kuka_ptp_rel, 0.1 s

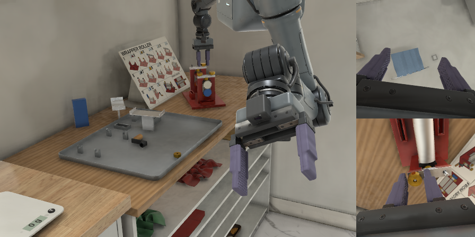R joints 119 114 -133 46 -71 3 111, 30 -819 1011, 0 1 -100, 100 10 0, 33. L joints -20 0 66 134 0 -70 -10, 161 703 1208, 19 82 -54, -77 47 44, 94. Torso joints 625. Base. Camera 331 1212 1499, -8 -93 -35, -99 10 -4

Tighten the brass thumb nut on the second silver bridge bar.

R: PTP_REL {A1 -2.44, A2 -1.03, A3 -1.31, A4 0.63, A5 1.83, A6 2.94, A7 -9.29}
